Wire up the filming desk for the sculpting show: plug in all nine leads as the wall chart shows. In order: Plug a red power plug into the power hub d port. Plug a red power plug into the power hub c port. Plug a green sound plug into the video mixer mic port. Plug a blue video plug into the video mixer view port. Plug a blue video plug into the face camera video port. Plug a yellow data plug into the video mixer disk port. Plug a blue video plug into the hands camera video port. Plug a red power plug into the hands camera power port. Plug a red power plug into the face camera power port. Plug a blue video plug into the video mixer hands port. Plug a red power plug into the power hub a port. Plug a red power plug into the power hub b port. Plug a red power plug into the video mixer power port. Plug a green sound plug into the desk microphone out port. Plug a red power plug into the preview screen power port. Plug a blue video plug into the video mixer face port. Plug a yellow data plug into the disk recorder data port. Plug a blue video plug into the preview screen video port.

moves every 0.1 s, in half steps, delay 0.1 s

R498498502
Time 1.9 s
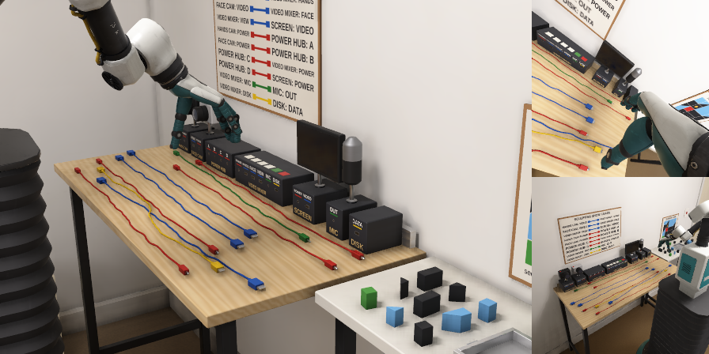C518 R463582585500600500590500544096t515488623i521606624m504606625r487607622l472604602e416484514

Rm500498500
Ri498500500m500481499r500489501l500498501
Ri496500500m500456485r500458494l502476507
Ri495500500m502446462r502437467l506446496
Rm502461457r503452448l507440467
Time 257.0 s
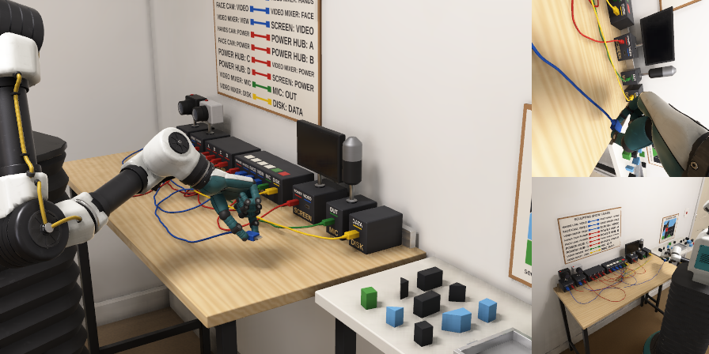C518 R485622570547583468555500583007t515531624i516562625m507544566r490541559l479541553e404594502

R516476556500442502500t501512497i502489496r500501498
R516482558500444500500t501513497i502487496m500501498l500501499
R519486562502444500500t501513496r500501499
R521490563502444502500l500500499
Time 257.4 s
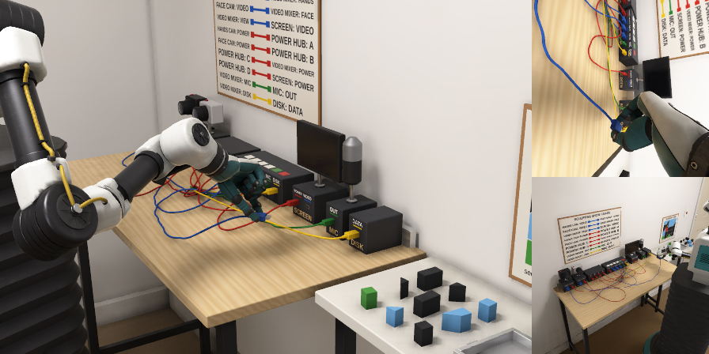C518 R489618582556583490517501599007t515532624i516562625m507545563r490542557l478542551e417587498

R523494565500442502500t501513496
R526498569500442502500i502486495r499501499
R531502574500442502500
R534506581500444502500
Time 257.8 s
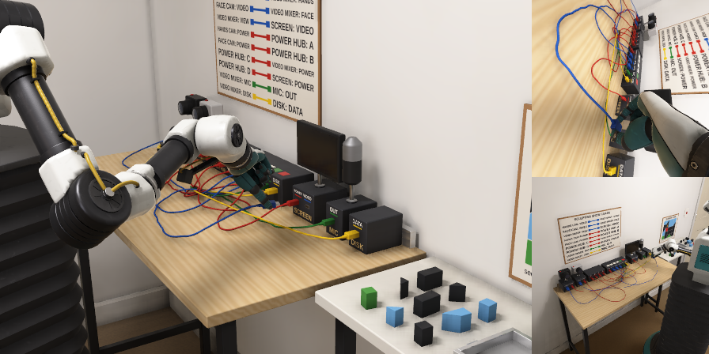C518 R494618595555583510480501598006t515532624i516562625m507545563r490543556l478542551e426586503

R538516593502454502500
R542528602502468502500
R541540594500482502500
R536546577
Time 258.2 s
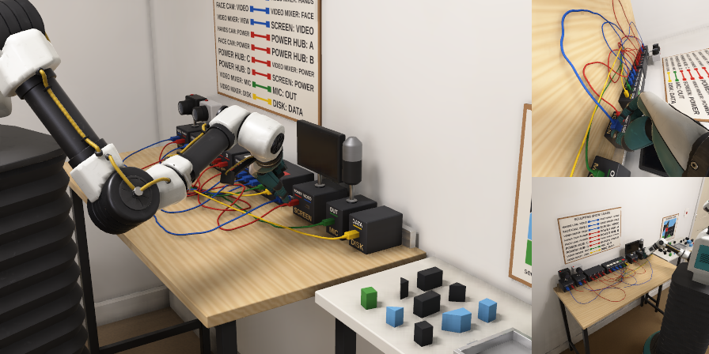C518 R504624618548584527451500587006t515532624i515562625m507545563r489543556l478542551e434592535

R529544548
R521540527
R512524510
R502508502t501511497i502488497
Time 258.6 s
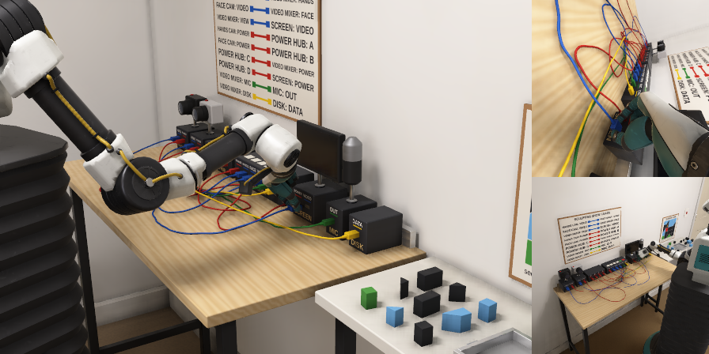C518 R508633625547584527451500587006t515532624i515562625m507545563r489543556l478542551e435592546

Rt501510497i502490497
Rt500505498i501494498
R498496500t500505499r500500501l501500501
Rm500500501r500499501
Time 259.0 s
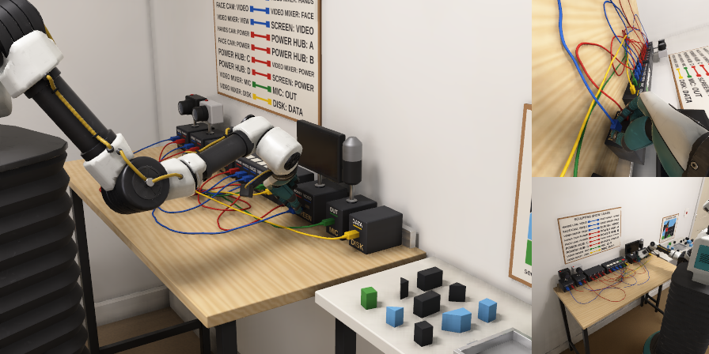C518 R509633625548584527451500587008t515531624i516562625m507545563r490543556l478542551e435592547

Ri500495499r500499501l501499501
hold
hold
hold
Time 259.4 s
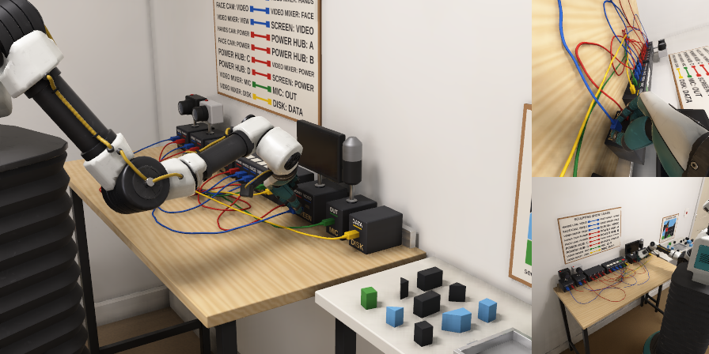C518 R509633625548584527451500587007t515531624i515563626m507545564r490542557l479541552e435592548

hold
R495494497
hold
R498496498i501493498m500500501r500500501l500500501
hold
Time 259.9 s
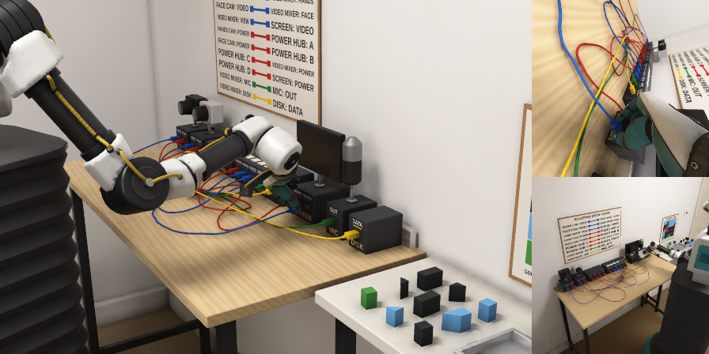C518 R508633625548584527451500587007t515532624i515563626m507545564r490542557l479541552e435592547

hold
R500494502498498502500
R505492503
R507492505498500502500
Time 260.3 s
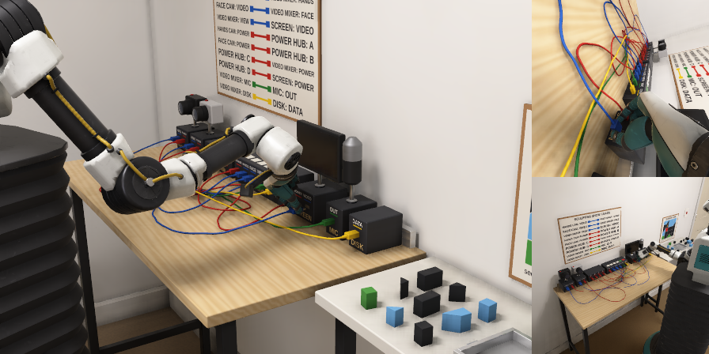C518 R509633625547584526451500587007t515531624i515562625m507545565r490542558l478541553e435591548

hold
R503496504
R503498504
R503496504
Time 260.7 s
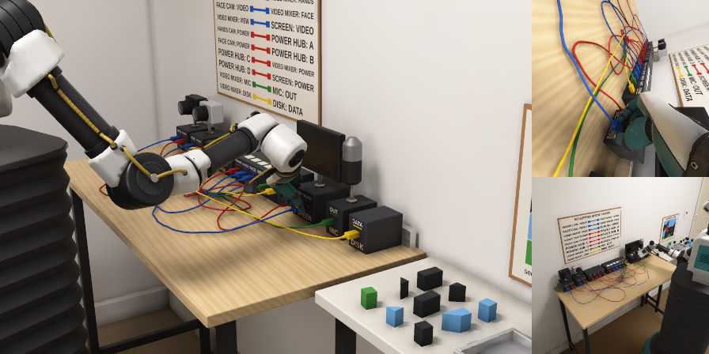C518 R510633626546585526451500587007t515531624i515562625m507545565r490542558l478541553e437590549

R503496504
hold
Rt500508498i501493498r500500499
Rt499509497i501492498m500500499l500501499
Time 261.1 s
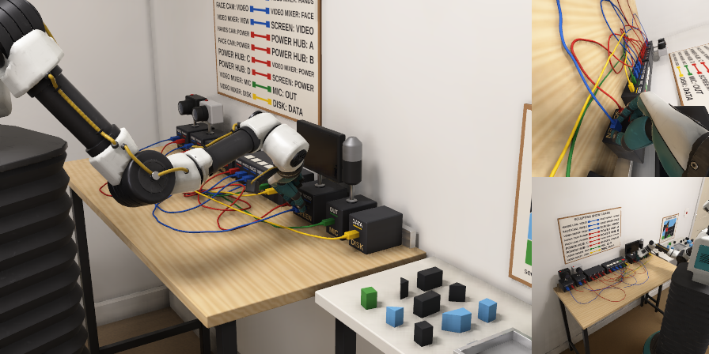C518 R511633626546585526451500587007t516531624i515562625m507545565r490542558l478541553e437590550

Rt500511497i502490497r500501498
Rt500512496i502489496
R500496500t500513496i502487496m500500499l501500499
Ri502487496
